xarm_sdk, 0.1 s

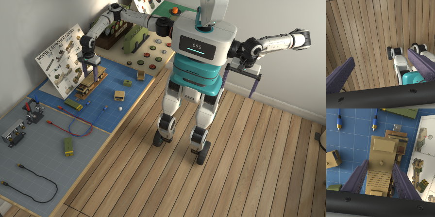R 359 -559 910, 0 0 -100, 0 -100 0, 57. L 338 281 1184, 0 0 -100, 0 -100 0, 128. Base. Camera 1497 313 2191, -64 -22 -74, -41 91 9
right.set_servo_cartesian([358.7, -558.7, 909.9, 179.9, -0.3, -0.3])
right.set_gripper_position(379)
left.set_servo_cartesian([338.0, 281.2, 1184.1, -180.0, -0.1, 0.0])
left.set_gripper_position(850)
base.move(0.0, 0.0, 0.0)

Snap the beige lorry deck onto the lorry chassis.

right.set_servo_cartesian([359.7, -558.5, 909.9, 179.9, -0.1, -0.3])
right.set_gripper_position(316)
left.set_servo_cartesian([339.1, 281.3, 1183.7, -180.0, 0.0, 0.0])
base.move(-33.9, 0.0, 0.1)
